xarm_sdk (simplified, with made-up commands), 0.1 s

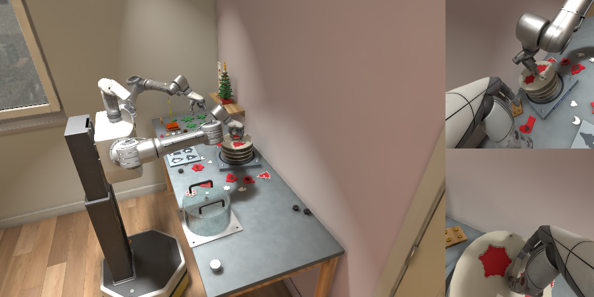R 733 124 962, 2 4 -100, 98 -21 1, 22, tips 14 23 134, 17 74 135, 7 48 68, -11 47 60. L 546 320 1083, 0 0 -100, -90 43 0, 43, tips 12 -10 134, 16 -91 135, 7 -47 80, -11 -44 71. Base. Camera 144 -1330 1845, 27 81 -52, 94 -34 -3
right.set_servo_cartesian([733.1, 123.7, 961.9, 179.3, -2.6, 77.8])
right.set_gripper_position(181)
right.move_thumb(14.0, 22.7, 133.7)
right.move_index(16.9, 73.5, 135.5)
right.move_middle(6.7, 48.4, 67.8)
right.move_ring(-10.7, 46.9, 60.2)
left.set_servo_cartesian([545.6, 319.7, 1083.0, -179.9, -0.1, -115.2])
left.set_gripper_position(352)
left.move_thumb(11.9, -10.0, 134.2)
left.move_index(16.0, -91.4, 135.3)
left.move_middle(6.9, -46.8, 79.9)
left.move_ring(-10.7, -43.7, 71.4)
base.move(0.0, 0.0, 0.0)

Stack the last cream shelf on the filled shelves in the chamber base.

right.set_servo_cartesian([733.0, 124.5, 956.8, 179.5, -2.9, 77.8])
right.set_gripper_position(58)
right.move_thumb(16.5, 48.2, 127.3)
right.move_index(19.7, 50.0, 128.0)
right.move_middle(6.7, 47.7, 68.2)
right.move_ring(-10.6, 46.2, 60.6)
left.set_servo_cartesian([545.1, 320.2, 1082.6, -180.0, -0.1, -115.2])
left.move_thumb(11.3, -9.2, 134.1)
left.move_index(16.0, -90.8, 135.3)
left.move_middle(7.0, -46.8, 80.0)
left.move_ring(-10.7, -43.7, 71.1)
base.move(0.1, 0.0, 0.0)
